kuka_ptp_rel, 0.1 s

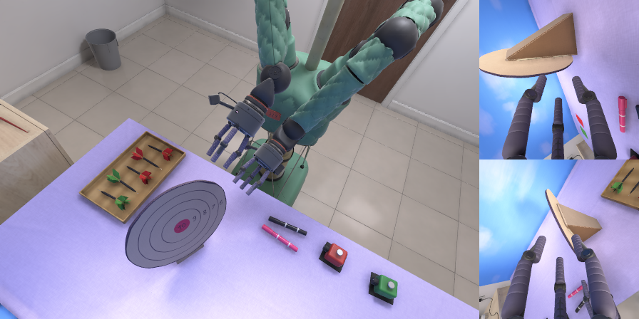R joints -26 -3 70 65 87 -41 117, 646 -36 336, 81 -15 -57, -35 -90 -26, 49. L joints -9 -1 85 75 7 -41 78, 588 27 165, 88 -22 -42, -46 -13 -88, 49. Torso joints 224. Camera 981 153 886, -54 -21 -82, -49 86 10

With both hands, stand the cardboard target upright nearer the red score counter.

R: PTP_REL {A1 0.50, A2 1.65, A3 -0.11, A4 -1.38, A5 -0.35, A6 -0.04, A7 0.40}
L: PTP_REL {A1 0.25, A2 1.69, A3 -0.76, A4 -1.75, A5 -0.85, A6 1.09, A7 0.28}
